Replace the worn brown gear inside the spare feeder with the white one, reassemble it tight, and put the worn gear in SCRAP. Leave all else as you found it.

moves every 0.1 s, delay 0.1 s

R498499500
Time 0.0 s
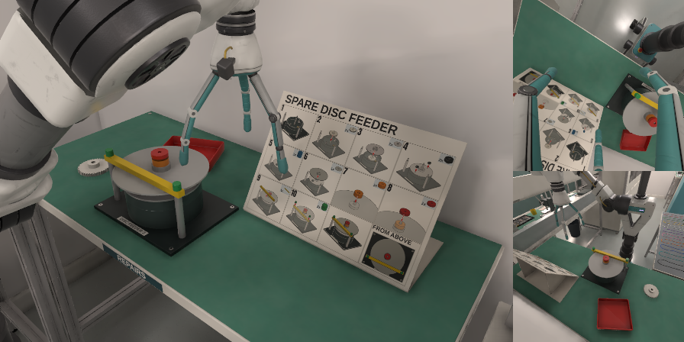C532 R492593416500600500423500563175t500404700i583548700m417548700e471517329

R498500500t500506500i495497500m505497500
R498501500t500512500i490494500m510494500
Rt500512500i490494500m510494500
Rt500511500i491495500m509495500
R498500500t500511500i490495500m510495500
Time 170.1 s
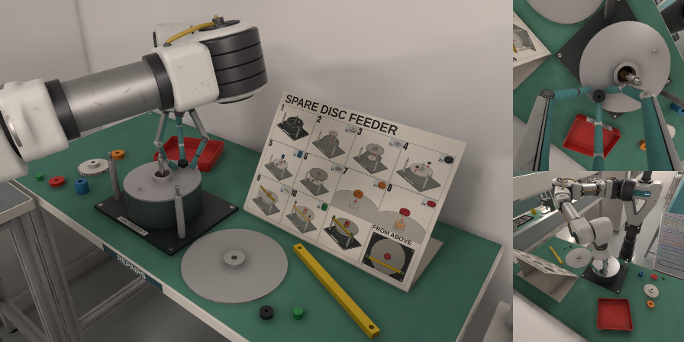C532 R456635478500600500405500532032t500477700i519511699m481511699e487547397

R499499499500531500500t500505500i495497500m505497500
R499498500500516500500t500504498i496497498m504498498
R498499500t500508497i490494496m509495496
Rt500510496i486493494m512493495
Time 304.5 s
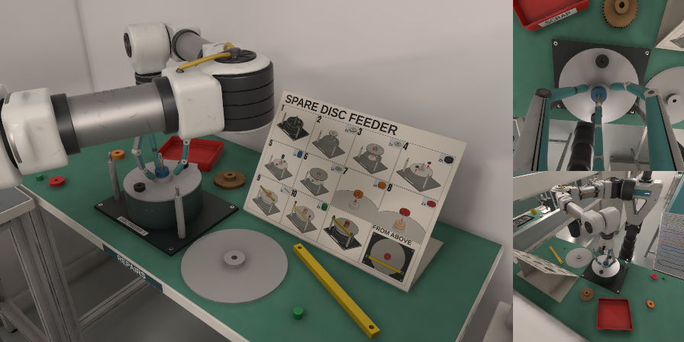C532 R445631466500600500544500410047t500471700i528516700m475514700e491556390

R498460500
R500454498500498500500t500496500i503502500m496502500
R504453493500492500500t500494500i505503500m495503500
R512460485500485500500
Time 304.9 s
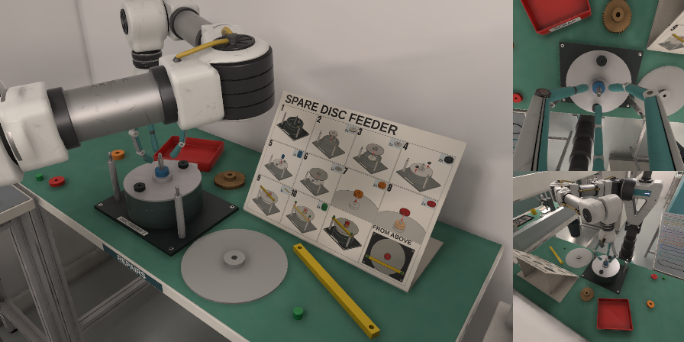C532 R445619466500600500545500411050t500468700i527516700m473515700e491551390

R523474473500479500500e511492464
R533489462500476500500e514500451
R540503455500475500500e515507441
R543512451499475500500e514513437
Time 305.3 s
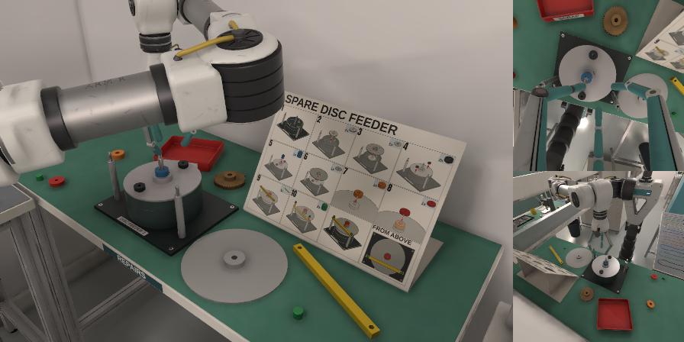C532 R454611457500600501565501424057t500465700i530518700m470517700e494547380

R544517450499475500500e510514435
R543522451499475500500
R539530455500475500500
R536538459500475499500
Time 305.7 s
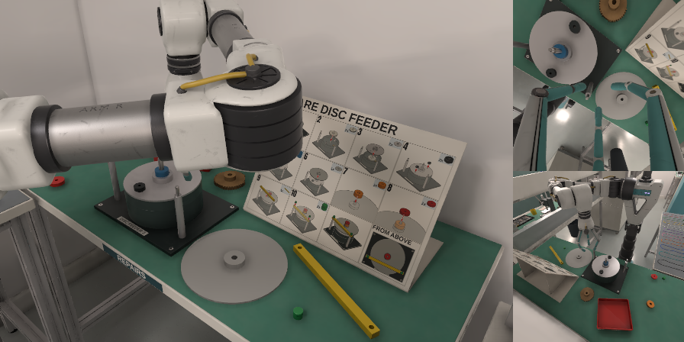C532 R467616442499600500582501443057t500465700i530518700m470517700e497551359

R532545463500475499500
R530549465499475499500
R527548468499475500500
R524544472500475500500
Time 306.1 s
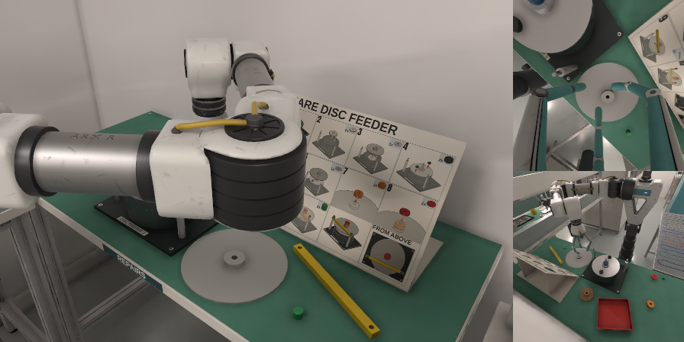C532 R480633427500600500596500472057t500465700i530518700m470517700e497558342

R521537476500475500500
R516530481500474499500
R511521486500474499500
R507514491500478500500
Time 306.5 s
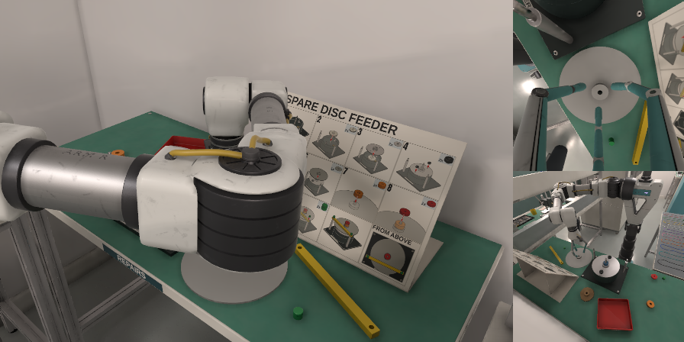C532 R487645419500600500600500501057t500465700i530518700m470517700e495563332

R503506495500486500500
R501502498500493500500
hold
hold
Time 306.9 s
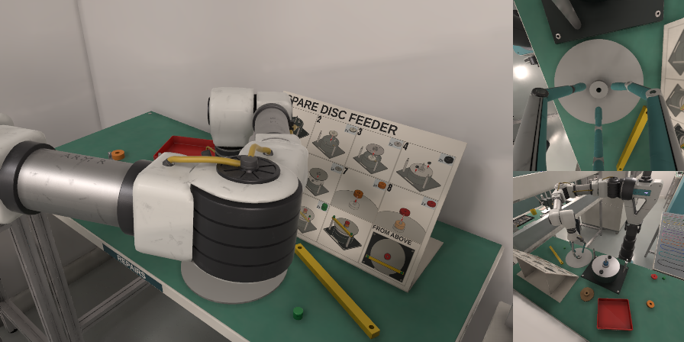C532 R488648418499600500599501517057t500465700i530518700m470517700e494564330

hold
R498504500
R498510500e500499499
R498516500
R499517500
